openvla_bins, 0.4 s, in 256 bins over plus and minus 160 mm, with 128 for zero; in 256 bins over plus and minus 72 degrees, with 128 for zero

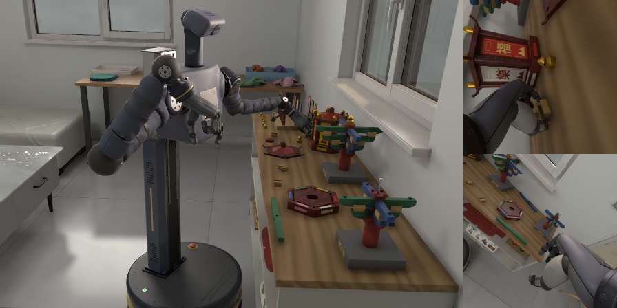R -70 -39 1134, -3 94 34, 99 -2 12, 29, tips 15 16 125, 15 77 126, 7 43 74, -10 40 66, -22 39 59. L 416 -110 2263, 51 66 55, -47 -32 82, 24, tips 15 -20 124, 15 -74 125, 6 -44 74, -10 -40 66, -21 -39 60. Base. Camera 694, 3 -94 -35

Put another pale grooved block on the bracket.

128 128 128 128 128 128 77 128 128 128 128 128 128 128 128 128 128 128 128 128 128 128 128 130 129 128 128 128 44 128 125 128 128 133 128 128 128 128 128 128 128 128 128 128 128 128 128
